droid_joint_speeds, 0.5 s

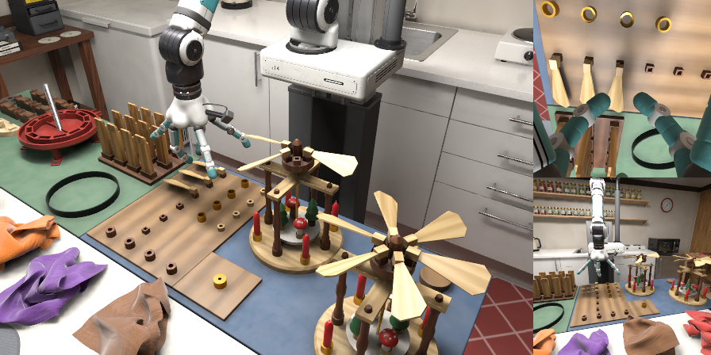R joints 3 23 117 1 39 43, 548 -25 984, 0 1 -100, 68 -73 0, 158, tips 0 -118 127, 112 -36 129, 12 16 147, -72 99 125, -19 -6 147. Torso joints 753. Base. Camera 1142 616 1509, -66 -49 -57, -58 81 -2

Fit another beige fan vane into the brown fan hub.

[0.09, 0.32, -0.04, 0.01, -0.27, 0.11, 0.00, 0.000, 0.000, 0.000, 0.000, 0.000, 0.000, 0.000, 0.000, 0.000, 0.000, 0.000, 0.000, 0.000, 0.000, 0.000, 0.000, 0.000, 0.000, 0.000]
